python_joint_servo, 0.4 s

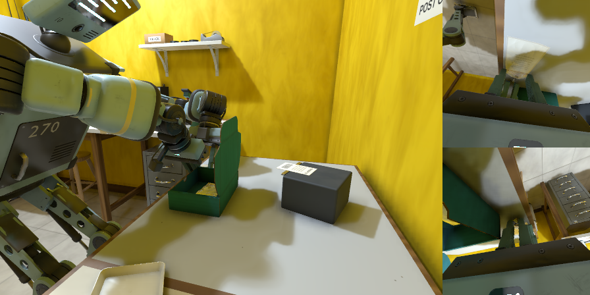R joints 131 26 -110 99 98 -37 -8, 540 17 777, 13 56 -82, -98 21 0, 11. L joints 99 28 -63 92 86 -82 -40, 548 56 775, -5 -47 -88, 99 -11 0, 42. Torso joints 281. Base. Camera 763 -614 1028, -22 94 -26, 97 22 0
right.servo_j([2.284, 0.446, -1.913, 1.732, 1.703, -0.652, -0.143])
right.gripper.move(0.011)
left.servo_j([1.736, 0.494, -1.104, 1.603, 1.498, -1.434, -0.697])
left.gripper.move(0.042)
torso.move(0.281)
base.move(0.000, 0.000, 0.000)

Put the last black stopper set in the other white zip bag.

right.servo_j([2.276, 0.404, -1.903, 1.700, 1.697, -0.656, -0.126])
right.gripper.move(0.008)
left.servo_j([1.735, 0.492, -1.104, 1.601, 1.500, -1.435, -0.697])
left.gripper.move(0.041)
